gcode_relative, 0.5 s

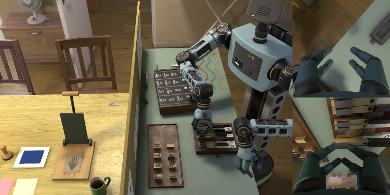R 464 132 103, 21 35 -91, -85 53 0, 26, tips 19 -20 131, 19 22 131, -19 8 127, -19 -7 127. L 421 429 131, -10 39 -92, 98 20 -2, 42, tips 19 29 130, 19 -29 131, -19 -29 131, -19 29 131. Base. Camera 1141 909 1264, -32 -67 -67, -88 47 -4

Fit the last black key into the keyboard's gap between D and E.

T1 G91 G1 X-0.9 Y2.5 Z-5.6 A0.1 B0.0 C0.8 S11.2
T2 G91 G1 X0.0 Y0.0 Z0.0 A0.0 B0.0 C0.0 S42.4
